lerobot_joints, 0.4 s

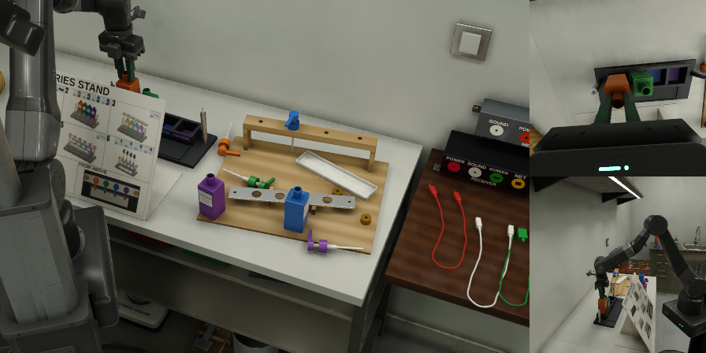R joints 19 44 76 0 60 21, 561 -241 1014, 0 0 -100, -64 -77 0, 21. Torso joints 533. Base. Camera -1065 -189 2095, 71 -19 -67, -25 -97 1
{"j1.pos": 18.8, "j2.pos": 43.7, "j3.pos": 75.8, "j4.pos": -0.3, "j5.pos": 60.3, "j6.pos": 21.0, "grip.pos": 19, "t1.pos": 533.2, "forward.pos": 0.0, "left.pos": 0.0, "turn_left.pos": 0.0}

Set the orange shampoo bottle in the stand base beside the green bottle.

{"j1.pos": 18.9, "j2.pos": 44.6, "j3.pos": 75.9, "j4.pos": -0.3, "j5.pos": 59.4, "j6.pos": 21.4, "grip.pos": 17, "t1.pos": 533.2, "forward.pos": 0.0, "left.pos": -0.1, "turn_left.pos": 0.0}
